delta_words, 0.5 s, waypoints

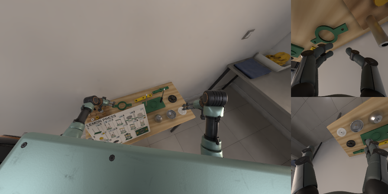R 326 581 278, 14 96 26, -99 11 13, 126, tips 0 -75 146, 12 74 147, -12 74 147. L -320 782 435, 23 87 44, -89 1 45, 32, tips 0 25 146, 12 -24 147, -12 -24 147. Base. Camera 892, 0 85 53, 100 0 0

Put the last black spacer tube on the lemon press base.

R left 5 up 2 tipaway 0i500500500m500500500 L left 4 down 1 tipaway 0 open 1t500500500i500500500m500500500 B500501500
